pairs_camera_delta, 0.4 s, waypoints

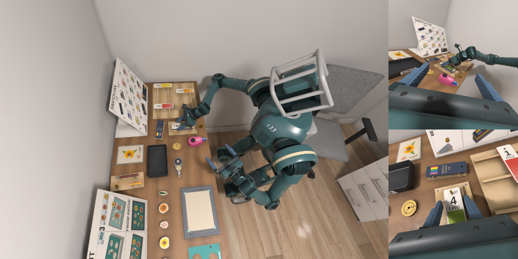R -98 -30 1172, -73 44 52, -12 -83 54, 51. L 116 116 918, -56 -67 48, 82 -49 29, 110. Base. Camera 1004, 7 -55 -83

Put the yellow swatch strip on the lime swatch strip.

R: position x=+0 y=-15 z=-13 rotation rx=+0.1 ry=+0.0 rz=-0.1 | L: position x=+0 y=+0 z=+0 | base forward=+0 left=+0 turn_left=+0.0
